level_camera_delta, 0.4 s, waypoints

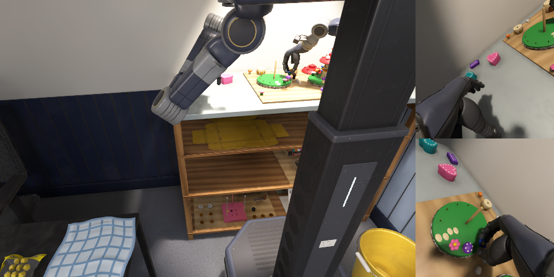R 389 374 1137, 0 100 1, -49 0 87, 16, tips 15 32 124, 24 62 126, 6 63 125, -10 42 56, -22 41 51. L 25 328 948, 0 100 0, 11 0 -99, 96, tips 15 12 123, 21 -106 124, 4 -106 125, -13 -107 122, -28 -104 102. Base. Camera 1303, -2 55 83, 100 3 0

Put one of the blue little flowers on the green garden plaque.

R498510501500509500485t502515495i498491497m500494497r500500501l500500500 L500500500 B500500500
